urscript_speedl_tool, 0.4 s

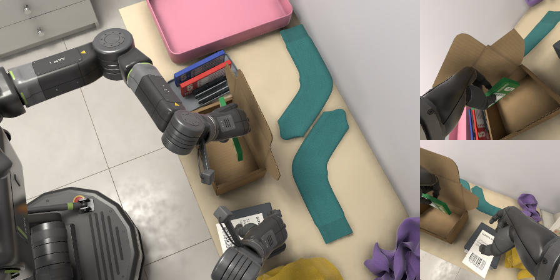R 103 1048 198, -18 91 36, 92 2 40, 40, tips 15 9 125, 15 85 125, 6 43 75, -10 40 66, -21 39 60. L 56 1066 416, 3 96 27, -95 12 -30, 1, tips 15 -35 124, 16 -58 125, 7 -45 63, -10 -43 56, -22 -42 51. Base. Camera 1206, 0 94 35, 100 0 0

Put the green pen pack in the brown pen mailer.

speedl(in_tool([0.000, 0.000, 0.000, 0.00, 0.00, 0.00]), a=5) # right
rq_move(149) # right
set_thumb([0.000, 0.000, 0.000]) # right
set_index([0.000, 0.000, 0.000]) # right
set_middle([0.000, 0.000, 0.000]) # right
set_ring([0.000, 0.000, 0.000]) # right
set_little([0.000, 0.000, 0.000]) # right
speedl(in_tool([0.020, -0.008, -0.003, -0.02, -0.01, -0.16]), a=5) # left
rq_move(255) # left
set_thumb([0.000, 0.000, 0.000]) # left
set_index([0.000, 0.000, 0.000]) # left
set_middle([0.000, 0.000, 0.000]) # left
set_ring([0.000, 0.000, 0.000]) # left
set_little([0.000, 0.000, 0.000]) # left
set_base([0.000, 0.000, 0.000])
